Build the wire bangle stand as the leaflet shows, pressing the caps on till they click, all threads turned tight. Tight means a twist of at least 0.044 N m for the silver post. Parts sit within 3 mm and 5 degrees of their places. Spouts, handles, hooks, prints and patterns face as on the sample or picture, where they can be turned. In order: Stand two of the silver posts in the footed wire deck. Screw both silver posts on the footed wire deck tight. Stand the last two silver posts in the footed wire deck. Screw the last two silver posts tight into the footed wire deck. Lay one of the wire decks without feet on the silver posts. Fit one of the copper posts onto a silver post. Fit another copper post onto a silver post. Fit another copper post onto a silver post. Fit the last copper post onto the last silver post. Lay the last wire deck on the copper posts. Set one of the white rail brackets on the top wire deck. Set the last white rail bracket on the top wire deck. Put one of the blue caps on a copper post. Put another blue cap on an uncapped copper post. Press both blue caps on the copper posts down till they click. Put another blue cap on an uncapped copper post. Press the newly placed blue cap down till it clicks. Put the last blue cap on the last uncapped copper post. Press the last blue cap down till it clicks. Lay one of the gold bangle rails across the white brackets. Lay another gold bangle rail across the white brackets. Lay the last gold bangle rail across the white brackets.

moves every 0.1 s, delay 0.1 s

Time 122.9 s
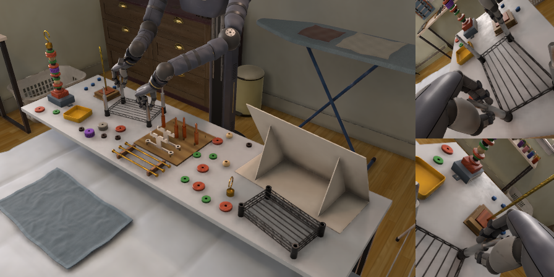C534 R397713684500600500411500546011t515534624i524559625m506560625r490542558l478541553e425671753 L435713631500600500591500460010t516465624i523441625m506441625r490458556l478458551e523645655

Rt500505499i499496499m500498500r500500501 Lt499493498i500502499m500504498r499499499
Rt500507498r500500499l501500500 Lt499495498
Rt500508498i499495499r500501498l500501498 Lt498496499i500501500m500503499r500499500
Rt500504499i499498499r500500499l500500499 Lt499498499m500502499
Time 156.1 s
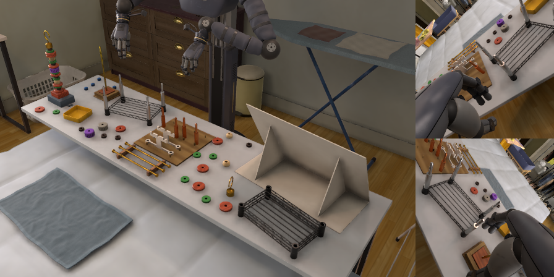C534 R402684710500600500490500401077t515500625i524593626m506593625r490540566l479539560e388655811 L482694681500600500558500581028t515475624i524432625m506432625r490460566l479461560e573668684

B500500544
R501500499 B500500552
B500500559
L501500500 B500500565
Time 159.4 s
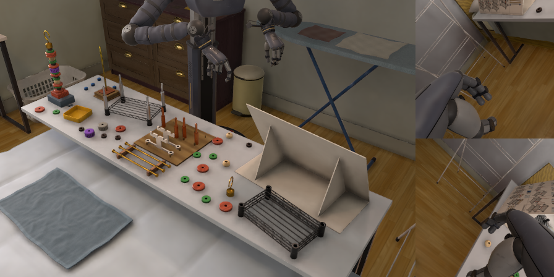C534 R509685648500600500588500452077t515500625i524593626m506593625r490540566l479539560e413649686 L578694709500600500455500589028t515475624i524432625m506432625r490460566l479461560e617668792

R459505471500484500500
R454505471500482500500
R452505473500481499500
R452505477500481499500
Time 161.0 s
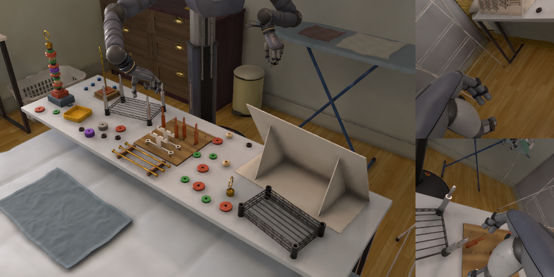C534 R434693627501600500590499543077t515500625i524593626m506593625r490540566l479539560e400630688 L578694709500600500455500589028t515475624i524432625m506432625r490460566l479461560e617667792

hold
hold
hold
B502500501
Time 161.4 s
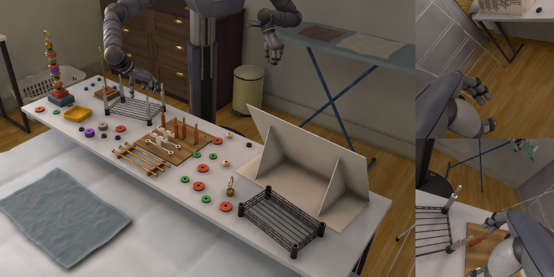C534 R432694627500600500589500545077t515500625i524593626m506593625r490540566l479539560e400630688 L578694709500600500455500589028t515475624i524432625m506432625r490460566l479461560e617668792

B506500502
R501500500 B513500503
B521500505
B528500506
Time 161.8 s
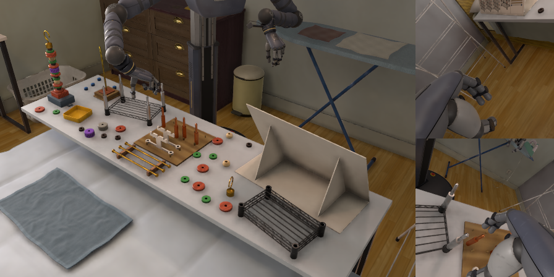C534 R435693623500600500589500546077t515500625i524593626m506593625r490540566l479539560e403630682 L580694706500600499454501589028t515475624i524432625m506432625r490460566l479461560e619668788

B535500508
B541500509
B547501511
B552501512
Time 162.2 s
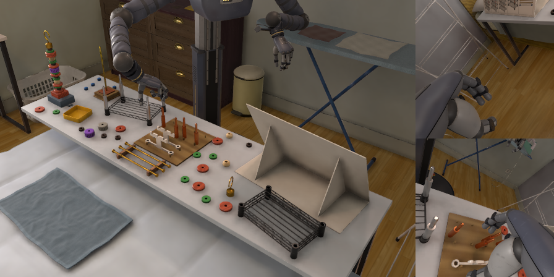C534 R447694606500600500588500548077t515500625i524593626m506593625r490540566l479539560e413630665 L590694692500600499452500588028t515475624i524432625m506432625r490460566l479461560e626668776

B557501512
B561501511
B565501513
B568501514
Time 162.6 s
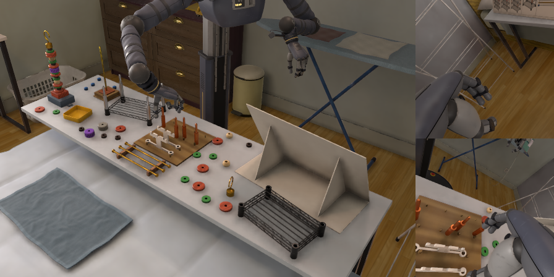C534 R466694581500600500586500551077t515500625i524593626m506593625r490540566l479539560e429630638 L605694673500600500448500586028t515475624i524432625m506432625r490460566l479461560e638668758

B571501515
B573501515
B574501515
B574501516
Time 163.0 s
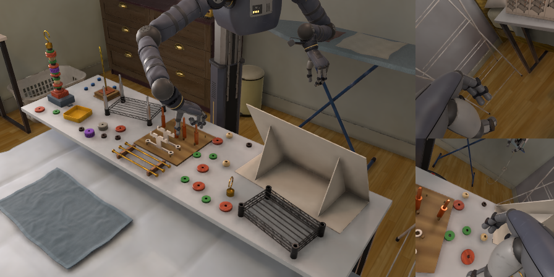C534 R489694552500600500583500555077t515500625i524593626m506593625r490540566l479539560e450630608 L624694650500600500445500583028t515475624i524432625m506432625r490460566l479461560e653668737

B574501516
B573501515
B571501515
B568501515
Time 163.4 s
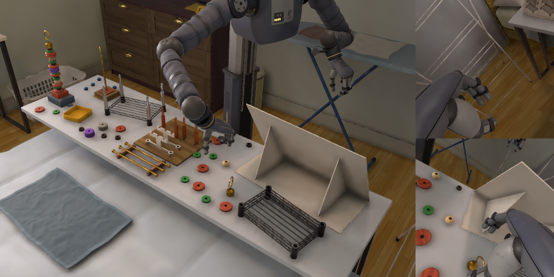C534 R514694524500600500581500559077t515500625i524593626m506593625r490540566l479539560e472630578 L644694628500600500441500581028t515475624i524432625m506432625r490460566l479461560e670668716

B565501514
B561501513
B556501512
B551501510
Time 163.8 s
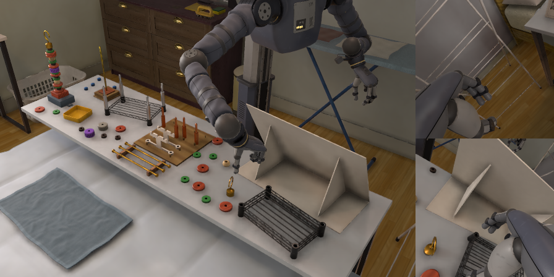C534 R537694501500600500578500562077t515500625i524593626m506593625r490540566l479539560e493630553 L663694610500600500437500578028t515475624i524432625m506432625r490460566l479461560e684668700

B546500509
B541500508
B535500508
B528500507
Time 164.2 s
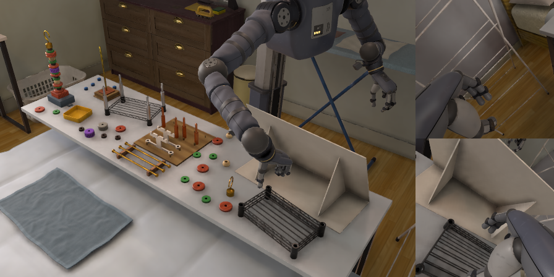C534 R552694486500600500577500564077t515500625i524593626m506593625r490540566l479539560e506630537 L675694599500600500436500576028t515475624i524432625m506432625r490460566l479461560e694668688

B520500505
B513500503
hold
hold
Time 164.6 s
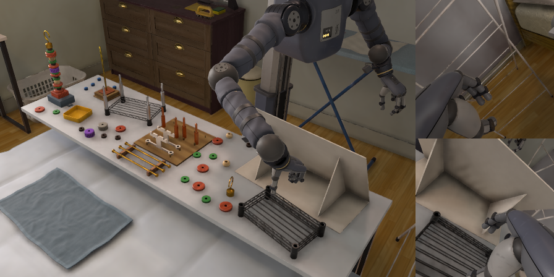C534 R558694481500600500576500565077t515500625i524593626m506593625r490540566l479539560e511630532 L680694595500600500435500576028t515475624i524432625m506432625r490460566l479461560e698668684

hold
hold
hold
hold
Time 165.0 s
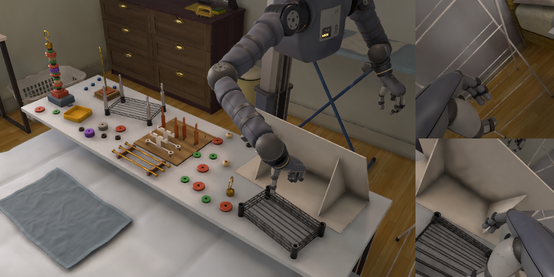C534 R557694481500600500576500565077t515500625i524593626m506593625r490540566l479539560e511630532 L679694595500600500435500576028t515475624i524432625m506432625r490460566l479461560e698668685

hold
hold
R500505500 L501500497500499500500
R500511499 L503500492500497500500
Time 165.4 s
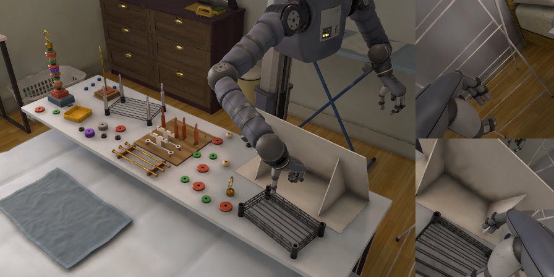C534 R557694481500600500576500565077t515500625i524593626m506593625r490540566l479539560e512631532 L679694595500600500434500575028t515475624i524432625m506432625r490460566l479461560e698668684

R500522498 L507500483500495500500
R499531498 L510499477500493500500
R499536499 L511500474500492500500
R500534499 L510500475500492500500
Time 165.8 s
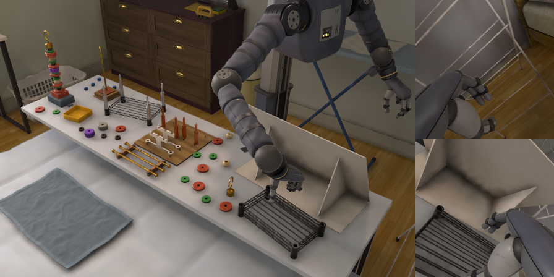C534 R557706480500600500576500565077t515500625i524593626m506593625r490540566l479539560e516637532 L683694586500600500428500569028t515475624i524432625m506432625r490460566l479461560e696671674

R500526500 L507499481500493500500
R500516501 L505499489
R500507501 L503500495500498500500
hold
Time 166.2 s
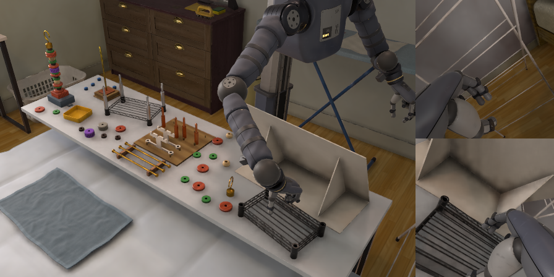C534 R557714480500600500576500565077t515500625i524593626m506593625r490540566l479539560e519642532 L685694580500600500423499564028t515475624i524432625m506432625r490460566l479461560e694673667

R500499500
hold
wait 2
R500503500
R500508499
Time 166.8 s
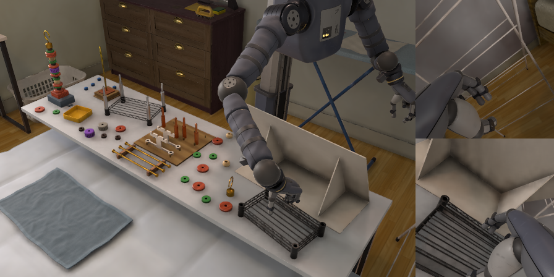C534 R557714480500600500576500565077t515500625i524593626m506593625r490540566l479539560e519642532 L685694580500600500423500564028t515475624i524432625m506432625r490460566l479461560e694673667

R501516499
R501521500
R500521500
R500518500
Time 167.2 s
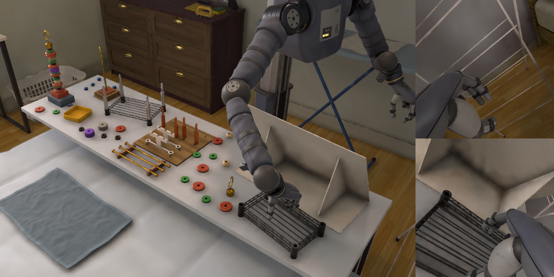C534 R557720480500600500576500565077t515500625i524593626m506593625r490540566l479539560e523645531 L685694580500600500423500564028t515475624i524432625m506432625r490460566l479461560e694673667

R500514500
R500509500
R500505501t500505500i500499500m500498500l500500499
Rt500513501i500495501m500494500r500500497l500500497 L500500500
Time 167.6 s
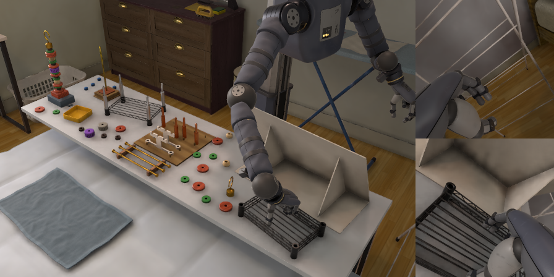C534 R557725480501600500576499565077t515501625i524593626m506592625r490540566l479539560e527647531 L685694580500600500423500564028t515475624i524432625m506432625r490460566l479461560e694673667

Rt501519500i500492500m500491499
Rt501513500i500494500m500493500r500500497l501500497
Rt500513500m500492500r500500497l501501497
Rt501525499i499489501m500487499
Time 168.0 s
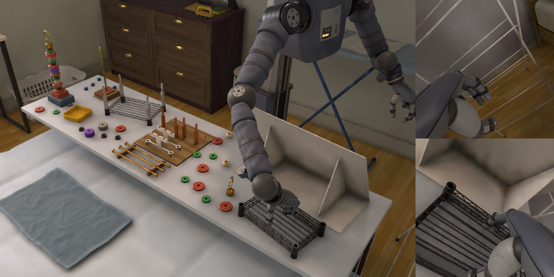C534 R557726480501600500576499565073t515503625i524592626m506591625r490540563l479539557e527648531 L685694580500600500423500564028t515475624i524432625m506432625r490460566l479461560e694673668

Rt502535496i499484500m500482498r500500497l500500498
R500498501r500500497l500500498
R500492501t502537494i499482499m500480497l500500498
R500479500t502536495r500501497l500501498
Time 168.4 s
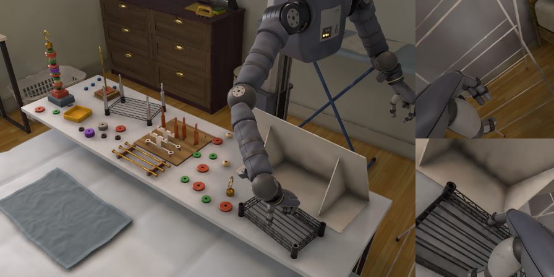C534 R557726480500600500576499565071t515505625i524591626m506591625r490540559l479540554e526647531 L685694580500600500423500564028t515475624i524432625m506432625r490460566l479461560e694673667

R500467500l500501498
R500457500t502532496i499483500m499482498
R500451500t501529497i499485500m499484498r500501499l500501499e478473500
R500449500t501527497i499486500m499485498
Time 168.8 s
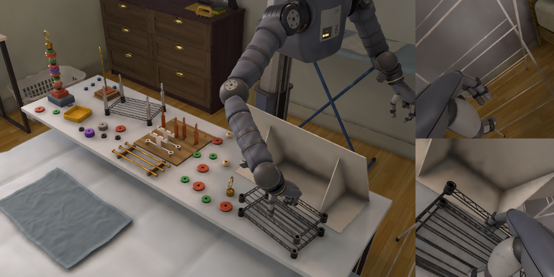C534 R557711480500600500576500565071t515505625i524591625m506590625r490541557l478541551e517639532 L685694580500600500423500564028t515475624i524432625m506432625r490460566l479461560e694673667

R500450500t501525498i499487500m500486498r500501499
R500456501t501524498i499488500m500487498r499501499
R500463501t501523499
R501474501t501522499i499489501m500488499r499501499
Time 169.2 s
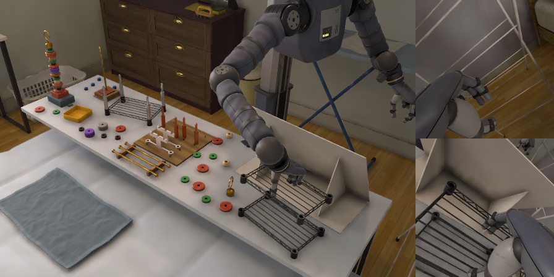C534 R557692480500600500576500565071t515505625i524591625m506590625r490542556l478542551e511629532 L685694580500600500423500564028t515475624i524432625m506432625r490460566l479461560e694673667

R500484500t501521499
R500493500t501522499
R500497500t501526498i499487500m500485498r500501500
Rt502530497i499485500m500484497
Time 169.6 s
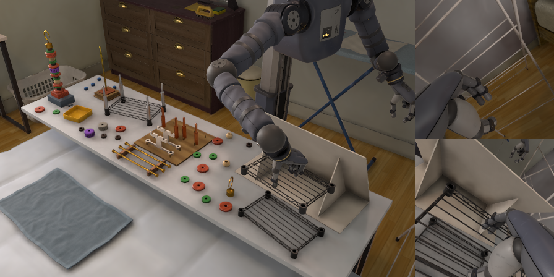C534 R557686480500600500576500565071t515504625i524591626m506590625r489543556l478542551e510627532 L685694580500600500423500564028t515475624i524432625m506432625r490460566l479461560e694673667

Rt502531497i499484500m499483498
Rt502530497i499485500
Rt501529497m499484498 B498500496
Ri499486500m500485498 B494500488
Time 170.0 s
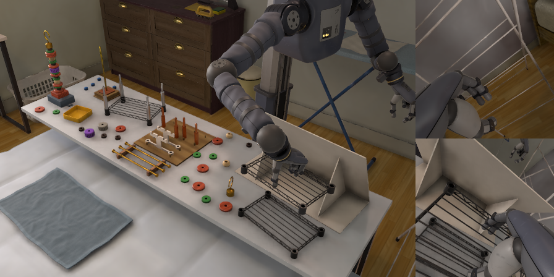C534 R557686480500600500576500565071t515504625i523591626m506590626r490543556l478542551e510627532 L685694580500600500423500564028t515475624i524432625m506432625r490460566l479461560e694673667

Rt501528498 B490500479
Rt501527498 L498499501 B486500470
R497498502t501526498i500487500m500486498 B482501462
B478501454
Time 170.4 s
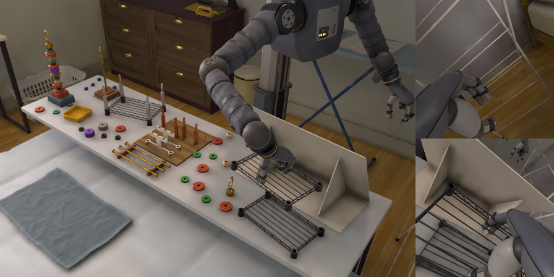C534 R544686487500600500580500560071t515504625i523591626m506590626r490543556l478542551e498627544 L678694578499600500427499569028t515475624i524432625m506432625r490460566l479461560e692673664

L499499501 B475501448
R499499501500501500500 L499499501 B472501443
B469502435
B466502429
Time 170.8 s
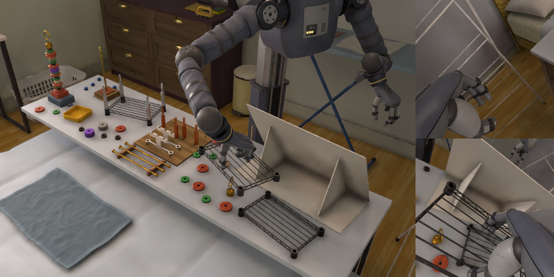C534 R513686505500600500589500546071t515504625i524591626m506590626r490543556l478542551e476627571 L660694574500600500439499579028t515475624i524432625m506432625r490460566l479461560e688673656

R499498502 B464503426
Rt501525498i499488500m500487498 B462503423
L500500501499501500500 B460503420
B459503419
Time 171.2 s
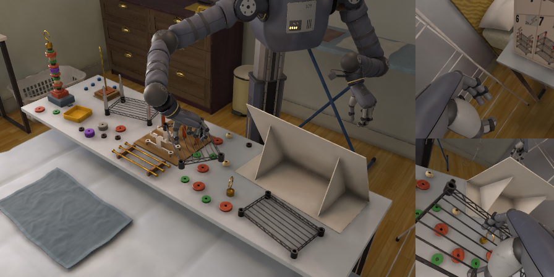C534 R479686535500600500596500527071t515504625i524591626m506590626r490543556l478542551e459627602 L638694573500600501456499590028t515475624i524432625m506432625r490460566l479461560e682673649

Rt501524498 L501500501500500500500 B459503416
B459503415
R501499501t501523499i499489500m499488498 B460504416
Rt501522499m499489498 B460503418
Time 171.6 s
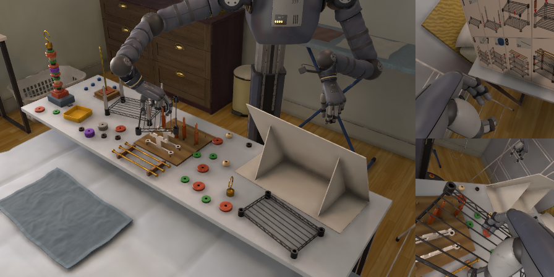C534 R444686588500600500600500499071t515504624i524591626m506590625r490543556l478542551e442627664 L607694581500600500483500599028t515475624i524432625m506432625r490460566l479461560e669673641

Rt501521499i499490500 B461503422
Rt500520500i500491501m500490499 B463503426
B465503427
Rt500519500 B467503433
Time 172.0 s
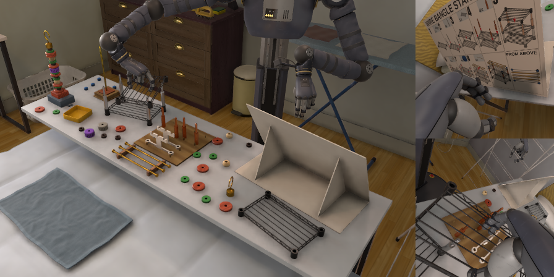C534 R427686639500600500597500476071t515504625i524591626m506590625r490543556l478542551e442627712 L583694593500600500507500600028t515475624i524432625m506432625r490460566l479461560e658673637

Rt501525498i499487500m500487498 B470502440
R501498499t502535496i499482500m500482497 B473502446
Rt502536495m500481497 L502500499 B476502452
R501499498t502536495 B480502459
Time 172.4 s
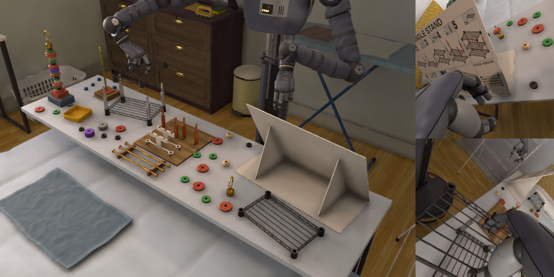C534 R422686679500600500591500459071t515505625i524591626m506590625r490543556l478542551e450627746 L568694606500600500524500597028t515475624i524432625m506432625r490460566l479461560e650673636

R501499498 B484501468
Rt502534496 B487501475
Rt501532496i498483500m499482497 L501501498 B491501482
R501499498t501530497i498484500m499483497 L502500499 B496501490
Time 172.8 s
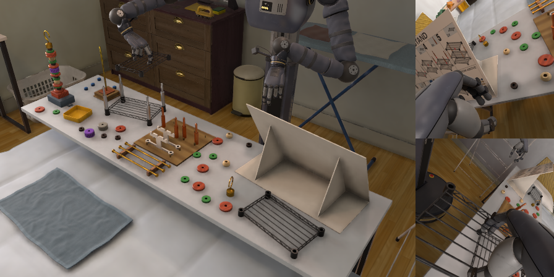C534 R423686699500600500587500451070t515505625i524591626m507590625r490543556l478542551e455627762 L561694614500600500533500594028t515475624i524432625m506432625r490460566l479461560e646673636

R501499498500499500500
Rt501529497i499485500m500484497
hold
hold
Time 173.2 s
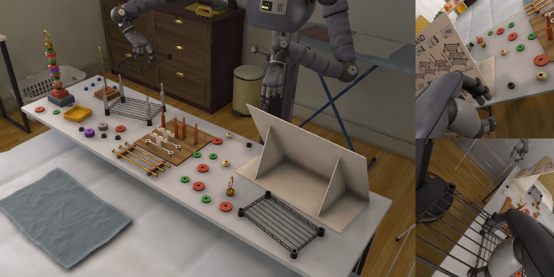C534 R423686700500600500587500451071t515505625i523591626m506590625r490543556l478542551e455627762 L561694614500600500534500594028t515475624i524432625m506432625r490460566l479461560e646673636

hold
hold
hold
hold
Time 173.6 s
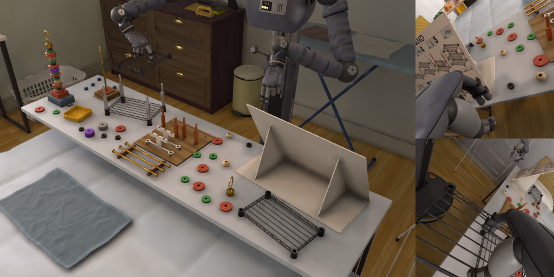C534 R423686701500600500587500451071t515505625i524591626m506590625r490543556l478542551e455627762 L561694615500600500534500594028t515475624i524432625m506432625r490460566l479461560e646673636

R500498497500503500500 B500500500
R499496493500508500500t501528498m499485498
R498493488500514500500
R498492482499520499500
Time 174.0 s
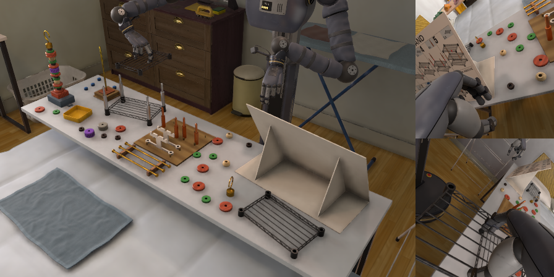C534 R422686699500600500583500444071t515505625i524591626m506590625r490543556l478542551e455627763 L561694615500600500534500594028t515475624i524432625m506432625r490460566l479461560e646673636

R497491478499524499500t501530497m500484497
R496491477499526499500t502535496i499483500m500482497
R496492476499527499500t502536495i499482500
R496493476500527500500
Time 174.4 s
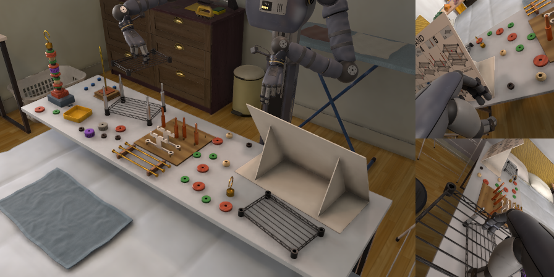C534 R421682689501600499558498419070t515505625i523591626m506590625r490543556l478542551e456625765 L561694615500600500534500594028t515475624i524432625m506432625r490460566l479461560e646673636

R496494476500527500500
R496495476499527499500t501534496i499483500
R496496476499527499500t501532496m500483497
R496497476500527499500t501531497i500484500
